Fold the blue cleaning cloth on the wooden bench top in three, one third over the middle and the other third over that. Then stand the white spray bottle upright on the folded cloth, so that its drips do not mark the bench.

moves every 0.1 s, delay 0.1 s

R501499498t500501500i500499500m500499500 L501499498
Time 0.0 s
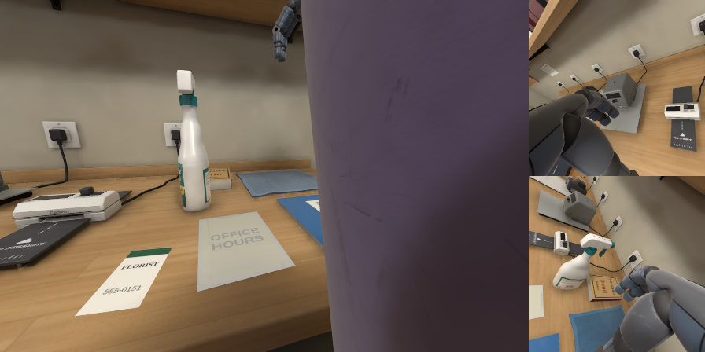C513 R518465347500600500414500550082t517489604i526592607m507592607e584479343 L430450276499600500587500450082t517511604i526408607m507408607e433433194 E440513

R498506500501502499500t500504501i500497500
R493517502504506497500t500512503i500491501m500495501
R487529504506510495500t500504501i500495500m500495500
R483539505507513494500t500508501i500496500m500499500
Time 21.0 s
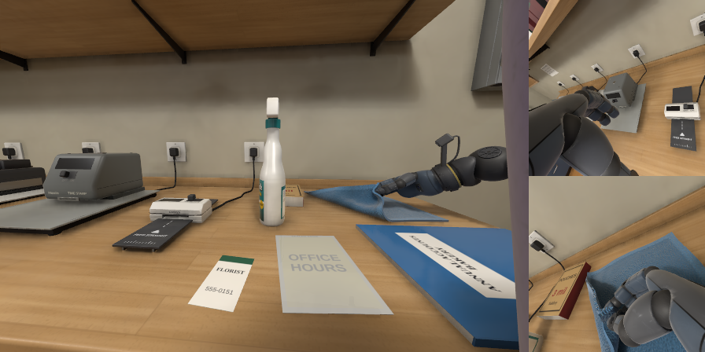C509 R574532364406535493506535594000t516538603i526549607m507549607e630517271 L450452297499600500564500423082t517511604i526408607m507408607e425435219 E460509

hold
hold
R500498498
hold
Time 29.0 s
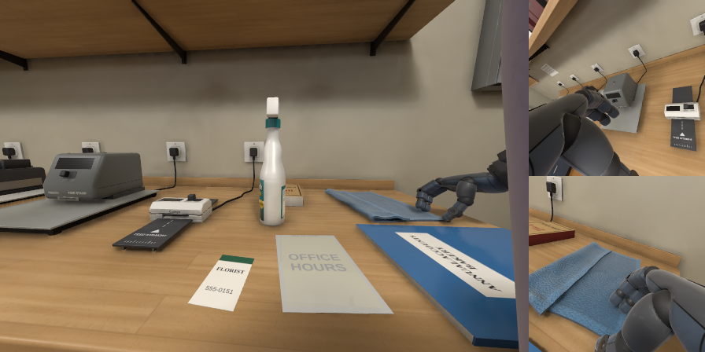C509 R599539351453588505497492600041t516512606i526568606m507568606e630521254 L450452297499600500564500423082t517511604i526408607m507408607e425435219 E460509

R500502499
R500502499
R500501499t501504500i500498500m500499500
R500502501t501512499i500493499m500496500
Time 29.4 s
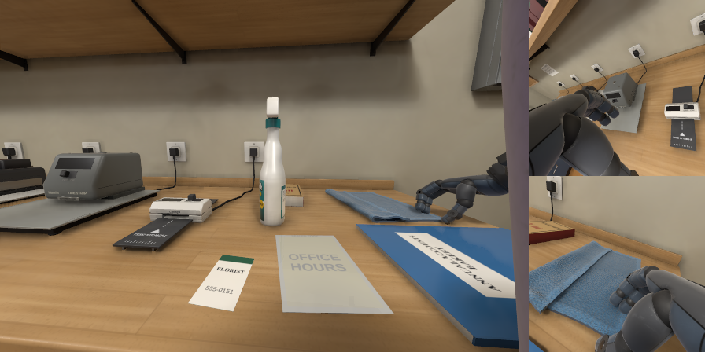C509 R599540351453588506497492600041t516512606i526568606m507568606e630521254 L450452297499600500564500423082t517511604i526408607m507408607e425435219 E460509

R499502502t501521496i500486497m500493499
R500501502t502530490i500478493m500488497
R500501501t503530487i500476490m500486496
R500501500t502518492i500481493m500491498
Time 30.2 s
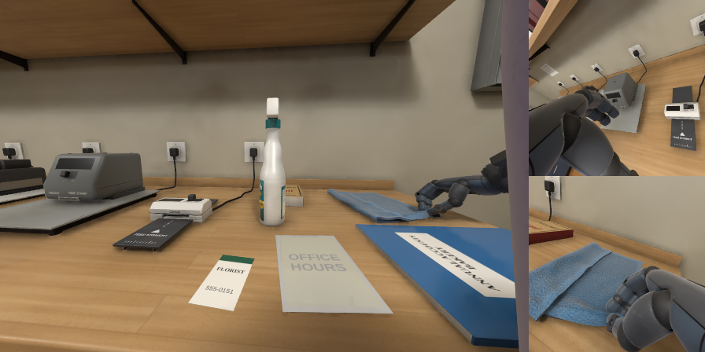C508 R599541354453588506497491600000t518538601i526552604m507552604e630522256 L450452297499600500564500423082t517511604i526408607m507408607e425435220 E460509

R499502502t501511496i500488495m500495499
R500503502t501510497i500489496m500495499
R500502502t503519491i500483492m500491497
R500502502t503520490i500482491
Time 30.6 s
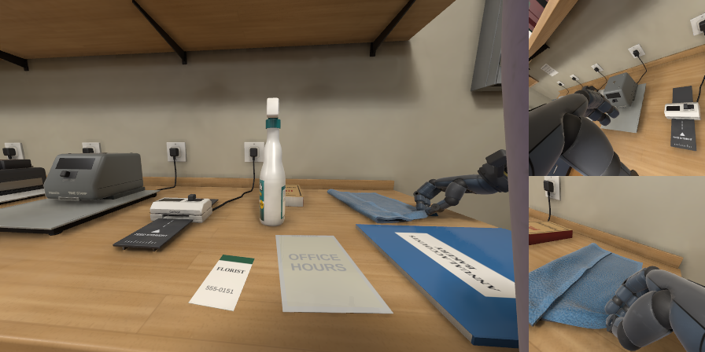C508 R599541355453588506497491600000t518537602i526550605m507550605e630521257 L450452297499600500564500423082t517511604i526408607m507408607e425435220 E460509

R500502502t503523487i500480489m500490496
R500502502t504525486m500489495
Ri500480488
R500502500i500479488
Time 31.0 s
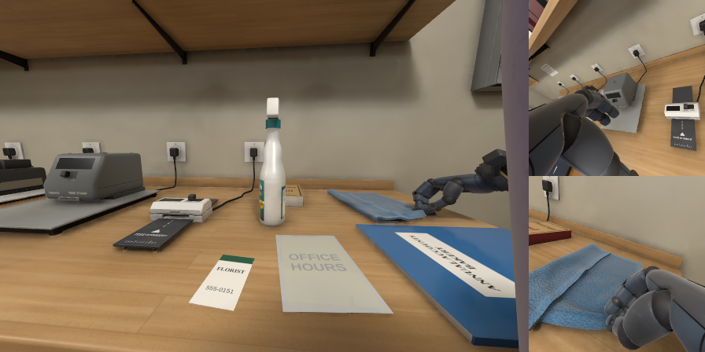C508 R599540356453588506497492600000t517537603i526549605m507549605e630521259 L450452297499600500564500423082t517511604i526408607m507408607e425435220 E460509

Rt504526485m500489495
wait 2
R499498499500500496500
R498496499500500491500m500488495
R496494499501500486500
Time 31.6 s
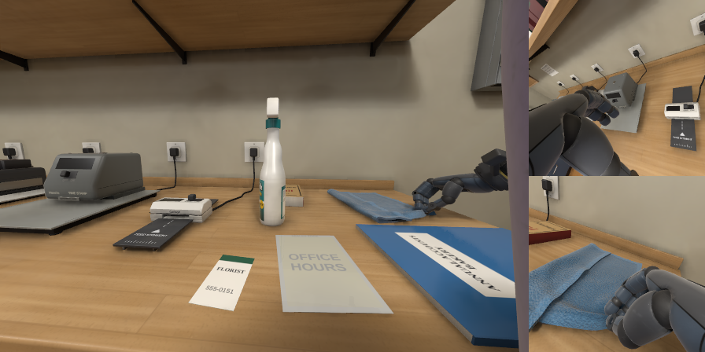C508 R599540357455589506497492600000t517538603i526549606m507550606e630520259 L450452297499600500564500423082t517511604i526408607m507408607e425435220 E460509

R496491499501501483500i500478487
R496490499501501482500t504527484
R495490499501500482500e502491513
R495491499502499482500m500488494e499497514
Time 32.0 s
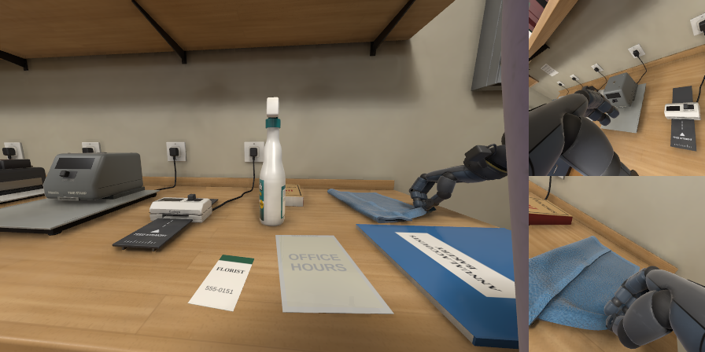C509 R598538357477597507496492600000t517537603i526549606m507549606e632515261 L450452297499600500564500423082t517511604i526408607m507408607e425435219 E460509

R495491500501500481500e500496515
R495492500500499481500e502489517
R494493500500498482500e500490519
R493493499500498482500e498495519
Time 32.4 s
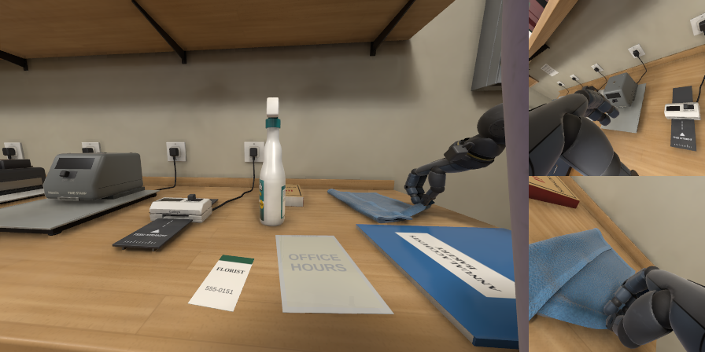C509 R597535357505600508492492599000t517537603i526549606m507549606e633512267 L450452297499600500564500423082t517511604i526408607m507408607e425435219 E460509

R493493500500498482500
R493495500499497482500
R493497500499497481500e497490522
R492497500500498481500e494493524
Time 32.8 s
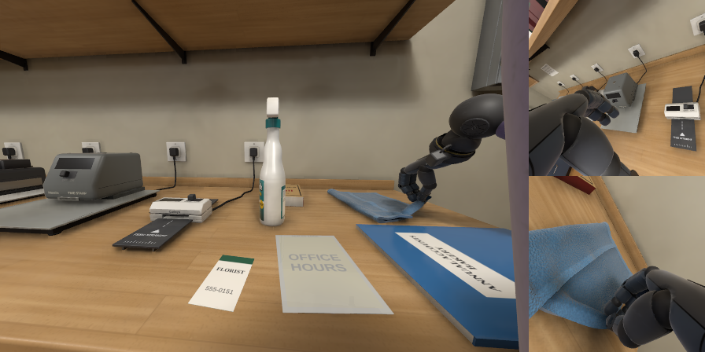C509 R594532358531595508487496599000t517538603i526549606m507549606e632508275 L450452297499600500564500423082t517511604i526408607m507408607e425435219 E460509

R492496500500498482500
R491496499499498482500
R491497499498498482500
R489497500498499482500m500487494
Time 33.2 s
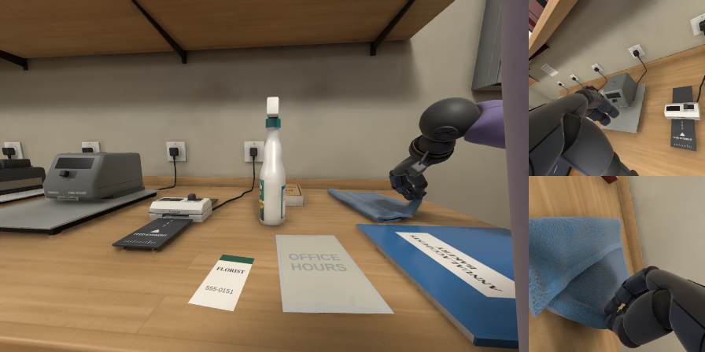C509 R592531358556583508484501599000t517538603i526549606m507549606e630503285 L450452297499600500564500423082t517511604i526408607m507408607e425435219 E460509

R489498500498499482500e485485531
R489498500497499482500i500478486
R489497500497499482500
R489498500497499482500
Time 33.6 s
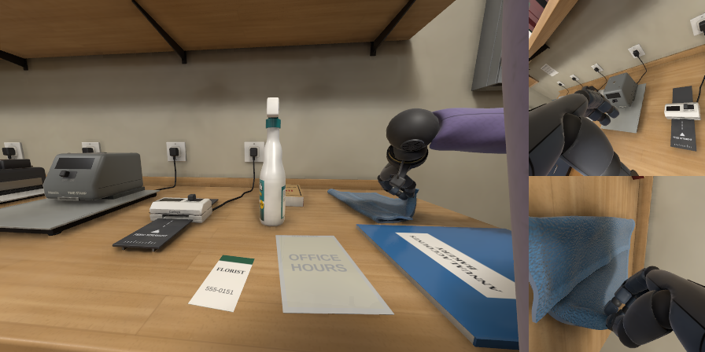C509 R587530359576565507483509598000t517538603i526549606m507549606e625496297 L450452297499600500564500423082t517511604i526408607m507408607e425435219 E460509

R488499500497499482500
R483500499496498482500
R477500498496498484500e461468537
R471502498496498489500e454463534 Le501500501
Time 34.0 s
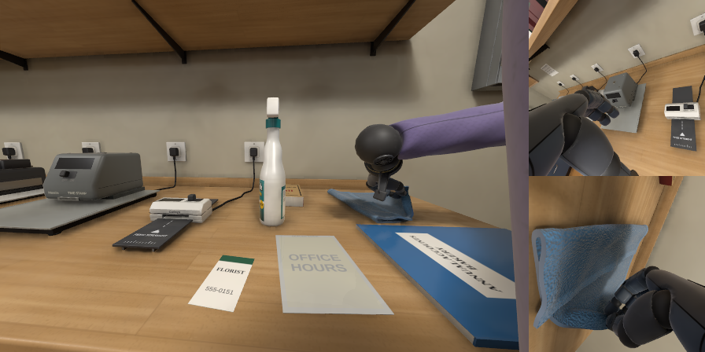C509 R582530359590542506485519597000t517538603i526549606m507549606e614486311 L450452297499600500564500423082t517511604i526408607m507408607e425435219 E460509

R468503497497499495500e451466529
R472505497e457475521
R478505497499500502500e468482513
R489503497
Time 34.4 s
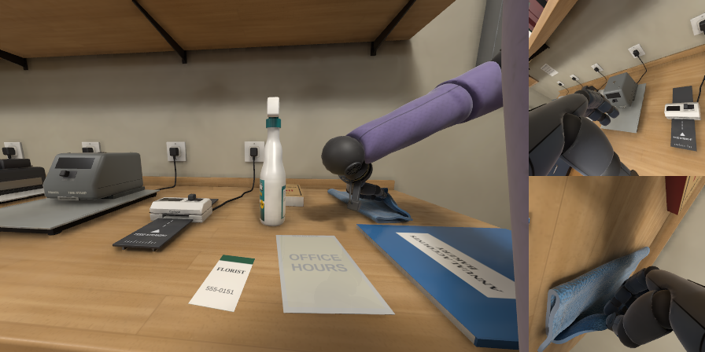C509 R569532359594533506485524596000t518538603i526549606m507549606e596473323 L450452297499600500564500423082t517511604i526408607m507408607e425435219 E460509

R496500498
hold
hold
hold
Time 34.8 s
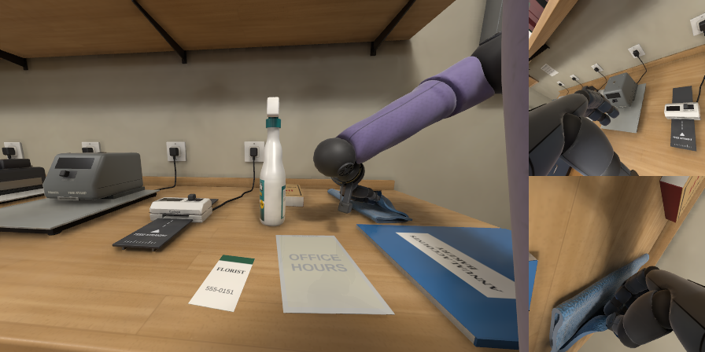C509 R566533359594535506485525596000t518538603i526549606m507549606e592470324 L450452297499600500564500423082t517511604i526408607m507408607e425435219 E460509

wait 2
R500497493501500501500e497495500
R500496487e498490499
R500495484500500502500e498490498
R500496486500500502500e498495499
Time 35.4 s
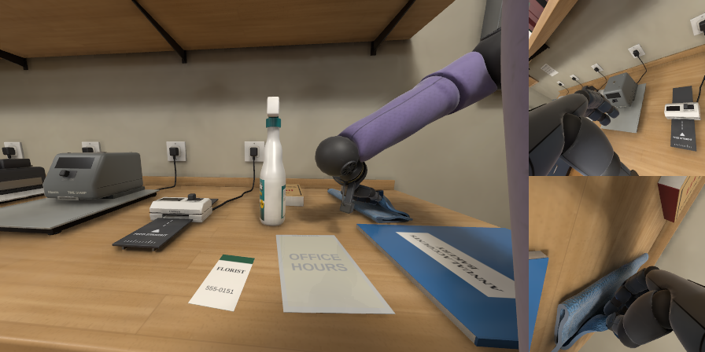C509 R566532356593536506484524596000t518538603i526549606m507549606e592468324 L450451297499600500564500423082t517511604i526408607m507408607e425434219 E460509

R500497491e500497500
Re497498501
R500499498
hold
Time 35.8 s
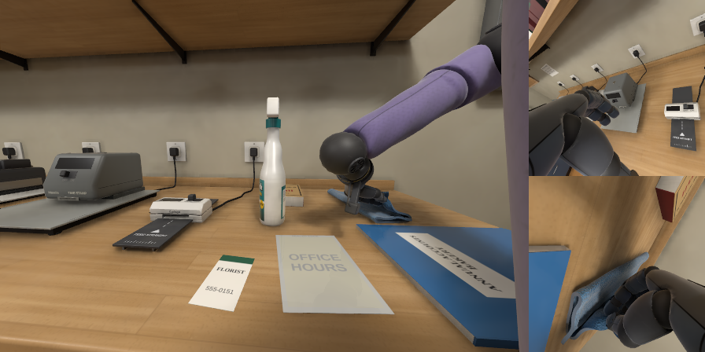C509 R566532353592538506484524596000t518538603i526549606m507549606e592467324 L450452297499600500564500423082t517511604i526408607m507408607e425435219 E460509

hold
hold
L500498498500511500500
L500499498500523500500
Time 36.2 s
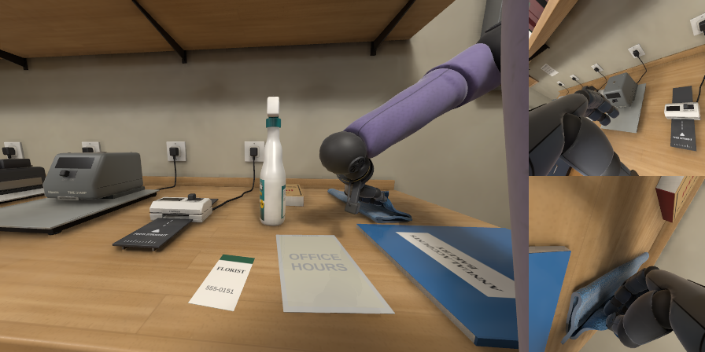C509 R566532352592538506484524596000t518538603i526549606m507549606e592467323 L450452297499600500563500422082t517511604i526408607m507408607e425435219 E460509

L499499498500534500500
L499499498500540500500
L499499498500543499500
L500499499500543499500
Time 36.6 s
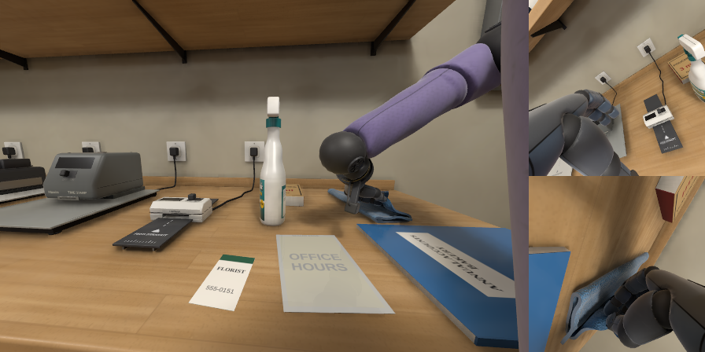C509 R566532353593537506484524596000t518538603i526549606m507549606e592467323 L450452296499600499515499401082t517511604i526408607m507408607e417441217 E460509

L500499499501536500500e492516505
L500499498501528500500
L500498497501516500500
L500500498500506500500
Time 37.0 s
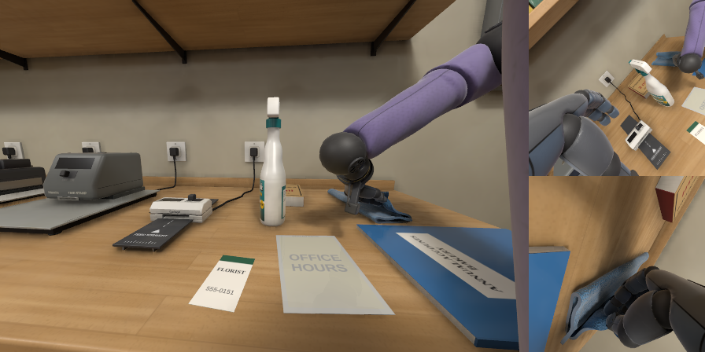C509 R566532353592538506484524596000t518538603i526549606m507549606e592467323 L450452297500600500466500406082t517511604i526408607m507408607e413448220 E460509

hold
hold
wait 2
L500498497
L500498496
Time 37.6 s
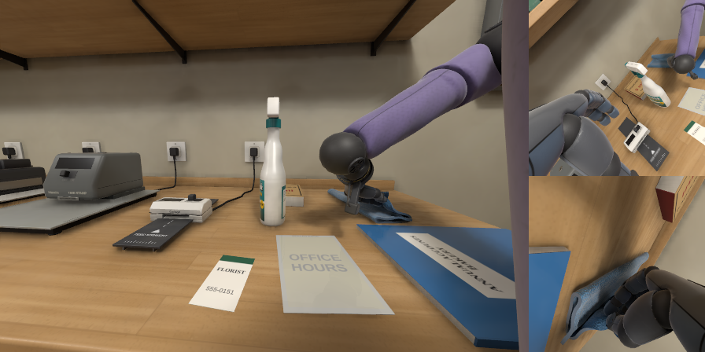C509 R566532353592537506484524596000t518538603i526549606m507549606e592467323 L450452297500600500464500407082t517511604i526408607m507408607e413449220 E460509

hold
hold
hold
R500499495
R500499491501500501500e496498501
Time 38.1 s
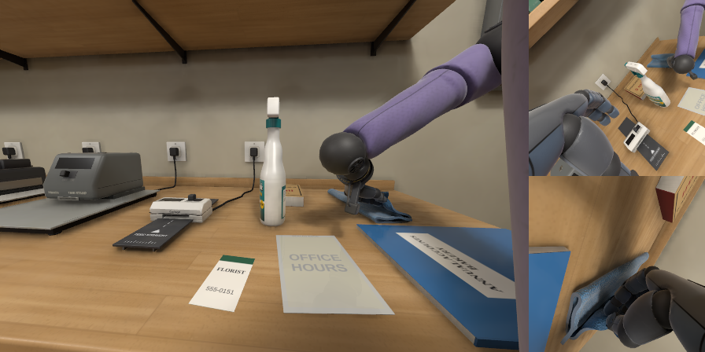C509 R566532352592538506484524596000t518538603i526549606m507549606e592467323 L450452296500600500464500407082t517511604i526408607m507408607e412449220 E460509

R500498489e497493500
R500498489501501501500e494494501
Re496497501
R500498497
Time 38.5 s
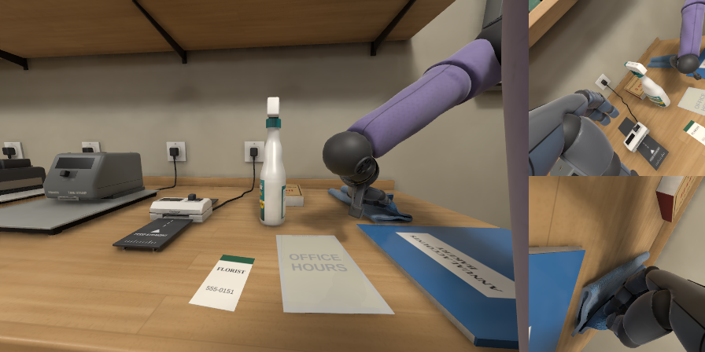C509 R565532349592539506484522596000t518538603i526549606m507549606e591465323 L450452296500600500464500407082t517511604i526408607m507408607e412449220 E460509

L500499498
hold
R501497499
R506494502501500504500e510496494
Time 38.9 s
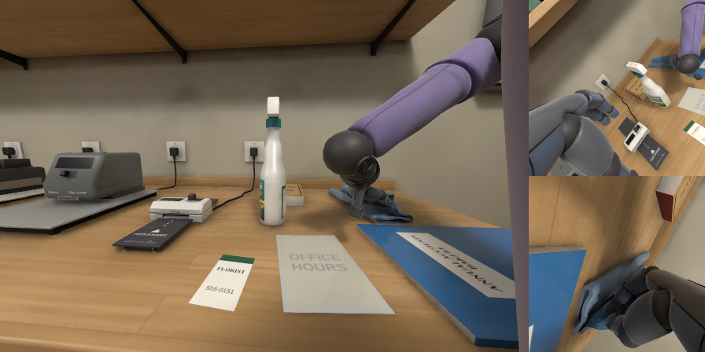C509 R566532348592539506484522596000t518538603i526549606m507549606e591465323 L450452296500600500464500407082t517511604i526408607m507408607e413449220 E460509

R512490504502501507500e521493488
R517488505503502509500e526496484
R518488506503502509500e528498482
R518491506503502509500e528499481
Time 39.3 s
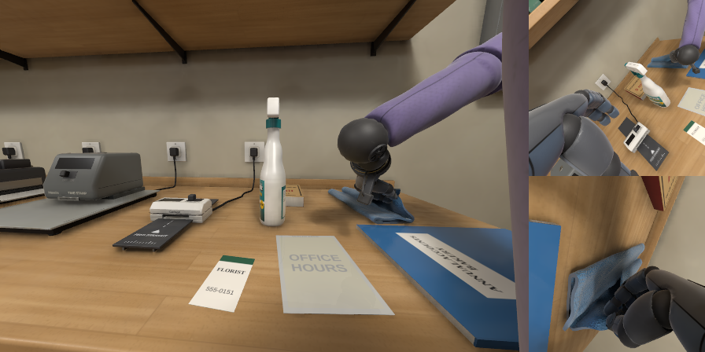C509 R571529351587548506484518597000t518538603i526549606m507549606e599463318 L450452296500600500464500407082t517511604i526408607m507408607e412449220 E460509

R518493505503502509500e523498481
R517494505503502510500e519489480
R517496505503502511500e514483480
R516497504503503510500e510485483
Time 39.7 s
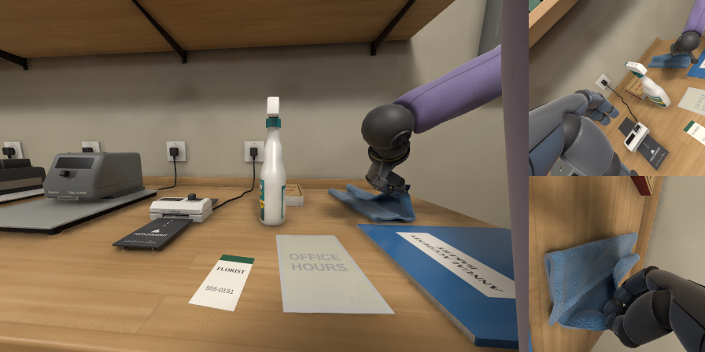C509 R578527354579560506484511598000t518538603i526549606m507549606e610461309 L450452296500600500464500407082t517511604i526408607m507408607e412449220 E460509

R513498502502502508500e508490486
R508498501501501505500
R503498499
hold
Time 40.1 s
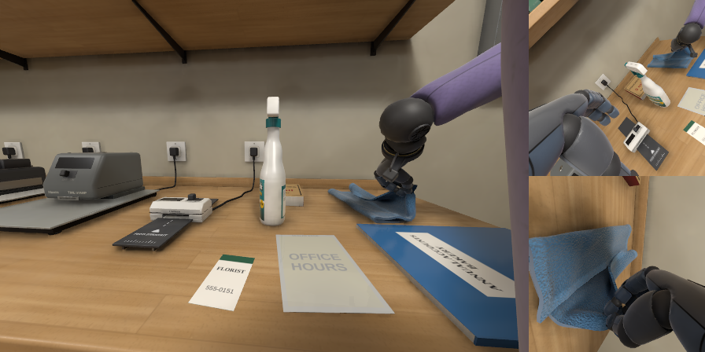C509 R583527355573568505486508599000t518538603i526549606m507549606e614455303 L450451296500600500464500407082t517511604i526408607m507408607e412449220 E460509

hold
R503499497501501505500
R507500496501502509500
R510500495501503513500
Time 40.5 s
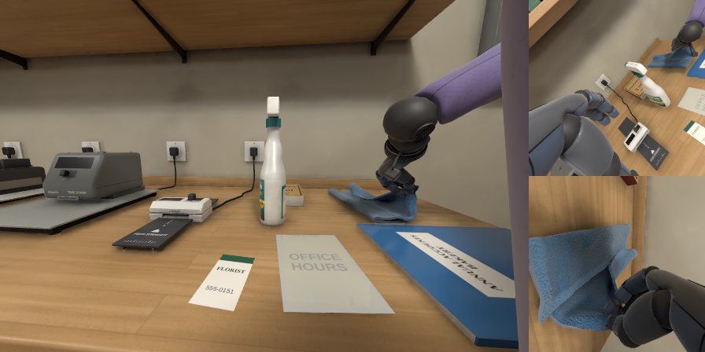C509 R584528355570571505486506599000t518538603i526549606m507549606e615454301 L450451296500600500464500407082t517511604i526408607m507408607e412449220 E460509

R512501494501504516500
R513501494501504518500
R513502494501503518500
R512502495501503518500
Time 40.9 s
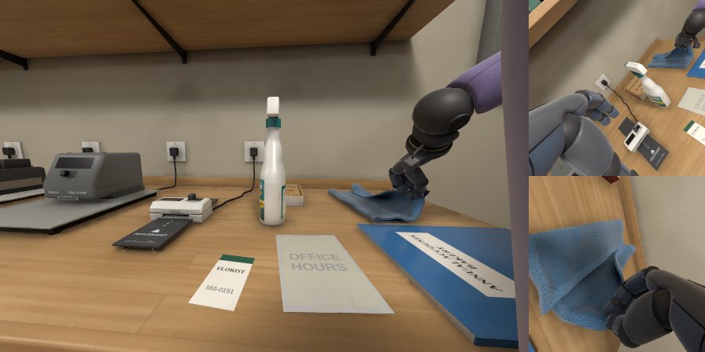C509 R588529353551586503490502599000t518538603i526549606m507549606e619448291 L450451296500600500464500407082t517511604i526408607m507408607e412449220 E460509

R511502496500502517500
R511502497500502517500t504527484
R510502497500502516500
R508501497500501512500i500479487
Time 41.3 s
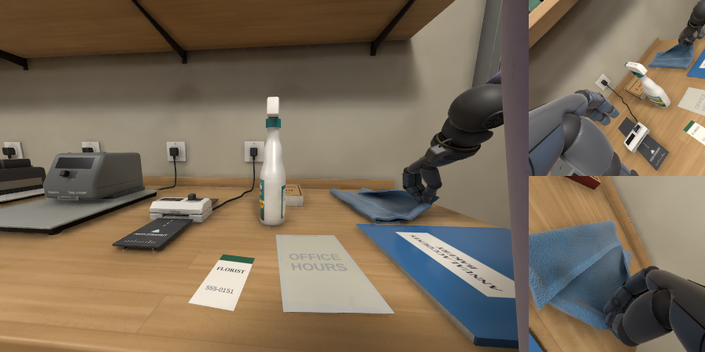C509 R593531352527596502493500600000t519540603i526548606m507548606e623446280 L450451296500600500464500407082t517511604i526408607m507408607e412449220 E460509

R505501497500501508500
R503500498500501504500
hold
hold
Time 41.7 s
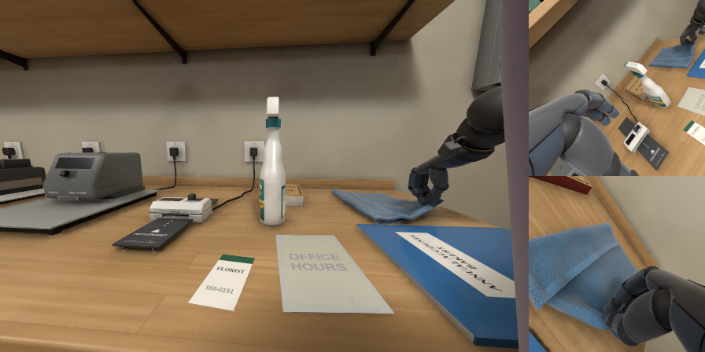C509 R594532352517598501494500600000t519540603i526548606m507548606e624446276 L450451296500600500464500407082t517511604i526408607m507408607e412449220 E460509

hold
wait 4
R498498501500500496500
R496497503500499491500
R494497505501499487500
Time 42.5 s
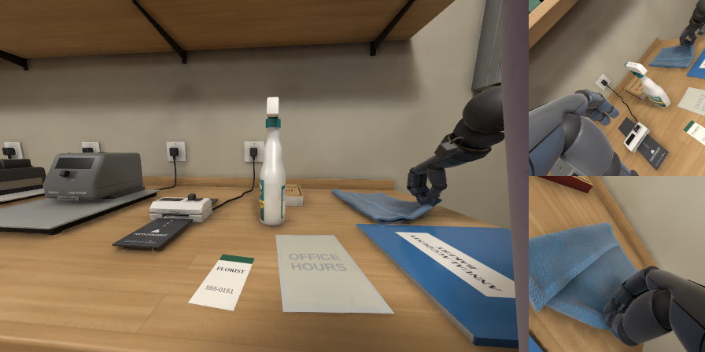C509 R594532352521598501494500600000t519540603i526548606m507548606e624446277 L450451296500600500464500407082t517511604i526408607m507408607e412449220 E460509

R494496506502500484500
R493496505502500482500
R492496505502499482500
R492496505501498482500
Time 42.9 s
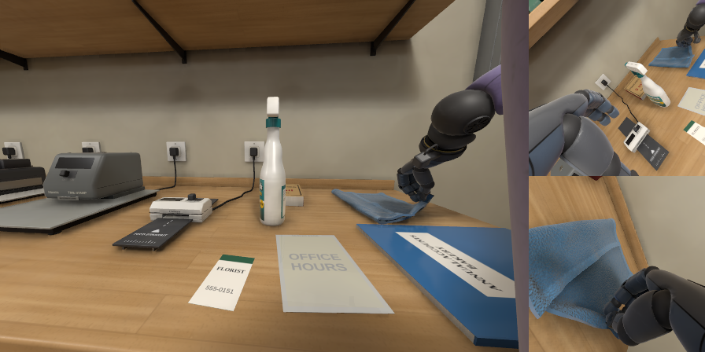C509 R592531355544590504493499600000t519540603i526548606m507548606e621448286 L450451296500600500464500407082t517511604i526408607m507408607e412449220 E460509

R492496505500498482500
R491497504500497482500
R490497504499496482500
R490496502498495483500
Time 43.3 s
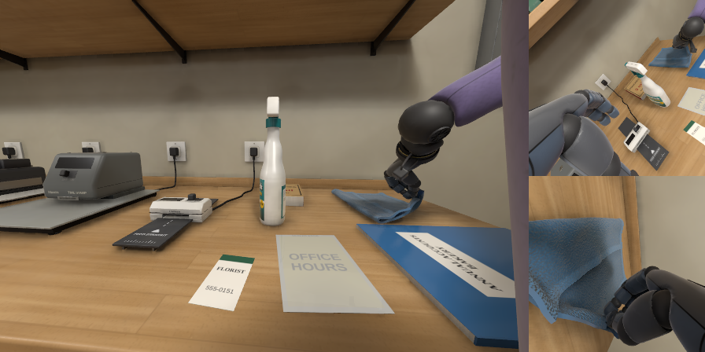C509 R588529358566575506489502599000t519540602i526548606m507548606e618453297 L450451296500600500464500407082t517511604i526408607m507408607e412449220 E460509

R490496501497495483500m500488494
R489497501497495483500
R489498502498495483500i500479487
R490499503498496487500
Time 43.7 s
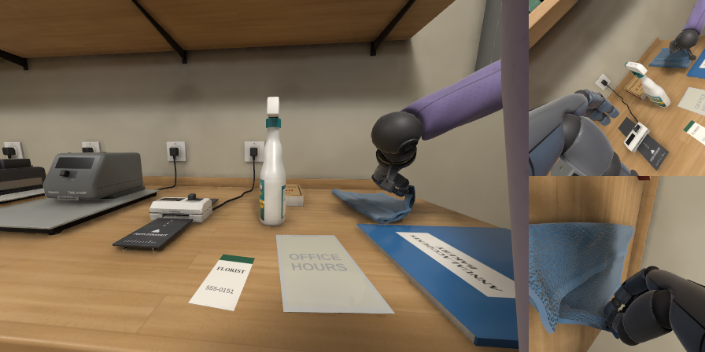C509 R584528359582556508484510598000t520540602i526547606m507547606e615463306 L450451296500600500464500407082t517511604i526408607m507408607e412449220 E460509

R493498503498497491500e501536509
R497497502499498492500e496518508
R496498502499497492500e487496511
R487499500498496493500e473478517
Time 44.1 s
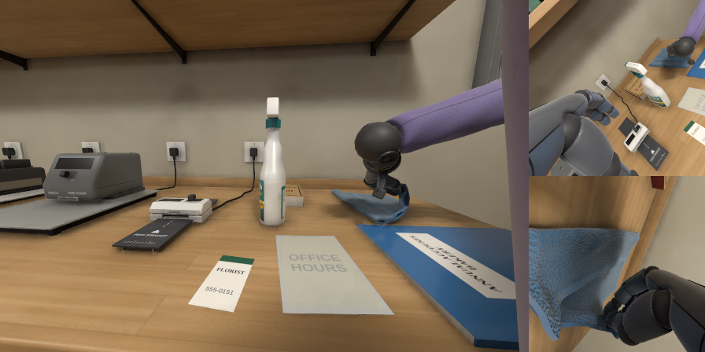C509 R581528361589544510482515597000t520540602i526547606m507547606e613476311 L450452296500600500464500407082t517511604i526408607m507408607e412449220 E460509

R477499495497496493500e464470521
R472501487497497495500e459475521
R470505476e456476519
R473507472500500501500e455478516
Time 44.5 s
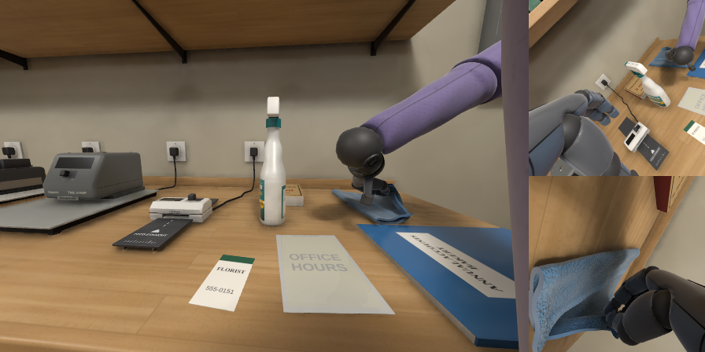C509 R571529358592536513478520596000t520540602i526547606m507547606e600466319 L450452296500600500464500407082t517511604i526408607m507408607e412449220 E460509

R481508477500500502500e463481510
R490506486500500502500e476488505
R496502493
hold
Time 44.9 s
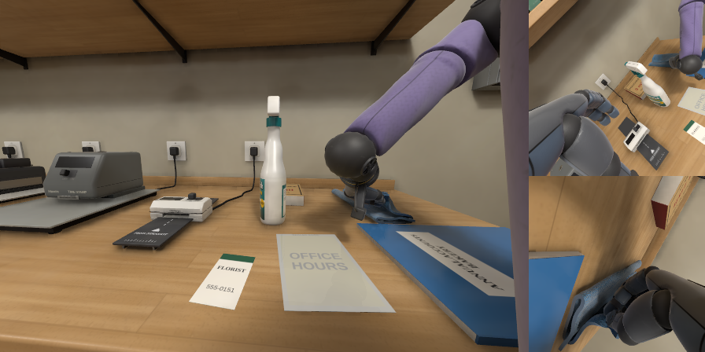C509 R564532350591538514477520595000t520540602i526547606m507547606e585458323 L450451296500600500464500407082t517511604i526408607m507408607e413448220 E460509

hold
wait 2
Rt501522487i500481488m500490495
Rt499507496i500492495m500498498
Rt497487502i500507499m500509500
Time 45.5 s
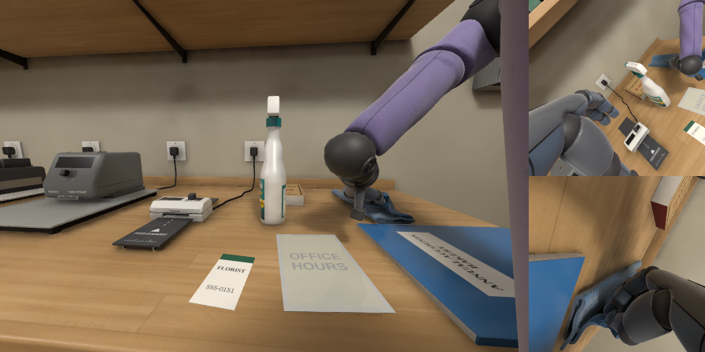C509 R564532350591538514478520595000t520540602i526547606m507547606e585457323 L450451296500600500464500407082t517511604i526408607m507408607e413448220 E460509

R500499499t497479504i500513501m500513501
Rt496477503i500512501m500514501
Rt498486502m500508501
Rt500495500m500503500
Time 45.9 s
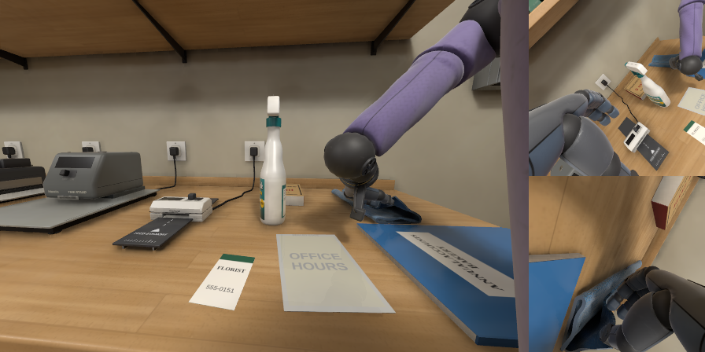C509 R564532350591538513478520595024t517521606i526560606m507560606e585458323 L450451296500600500464500407082t517511604i526408607m507408607e413448220 E460509

hold
Rt500501500
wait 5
R498497498500501502500
R494495496500502505500e498495499
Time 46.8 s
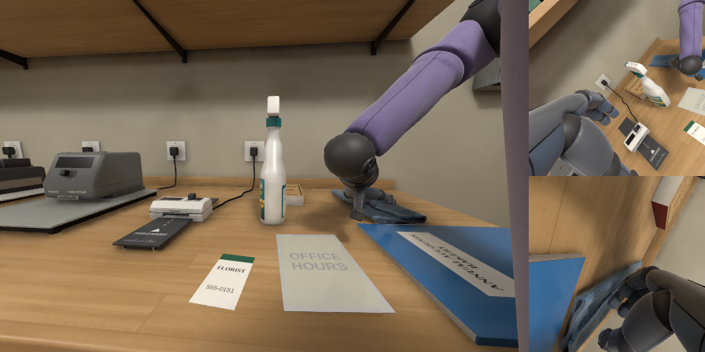C509 R564532350591538514478520595027t517519606i526561606m507561606e585458323 L450451296500600500464500407082t517511604i526408607m507408607e413448220 E460509

R488493494500502509500e496489497
R482490492500503512500e497490497
R481487492499503513500e503493496
R482484494499500513500e509494494
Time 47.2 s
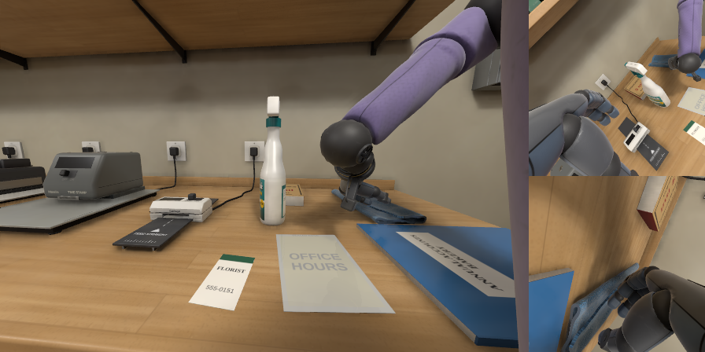C509 R559530348586549511478517596027t517519606i526561606m507561606e584455322 L450451296500600500464500407082t517511604i526408607m507408607e413448220 E460509

R485480497499496510500t500498500i500501500m500501500
R488475500499492506500
R491475501499490504500i500502500m500502500
R494480501500491502500
